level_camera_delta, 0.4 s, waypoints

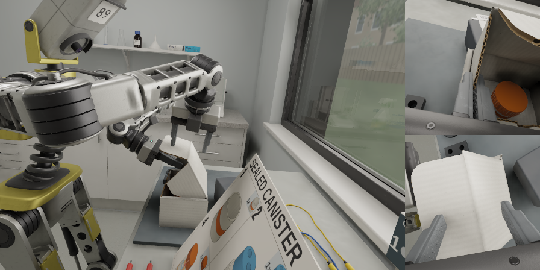R -19 205 627, -12 92 38, 99 14 -1, 74. L -51 303 718, 90 43 -1, -1 0 -100, 2. Base. Camera 424, 2 27 96, 100 -8 0

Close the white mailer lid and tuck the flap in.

R503545499500499518495 L501500500500500501498 B500500500
